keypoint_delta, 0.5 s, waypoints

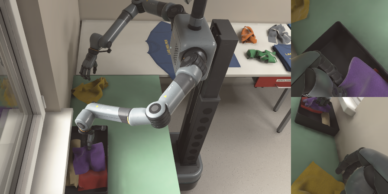R -244 1208 1337, 0 100 -1, -47 -1 -88, 50, tips 17 13 123, 27 80 125, 6 80 124, -16 80 121. L -190 1259 844, 0 88 -47, 9 -47 -88, 0, tips 16 -38 124, 24 -54 125, 6 -54 126, -13 -48 122. Base. Camera 2133, 6 72 70, 100 -8 0

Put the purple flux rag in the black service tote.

R500500500498500496502500504t500500500i500500500m500500500r500500500 L496526533501503504501502504t505465483i499519491m500512494r500500500 B500500500
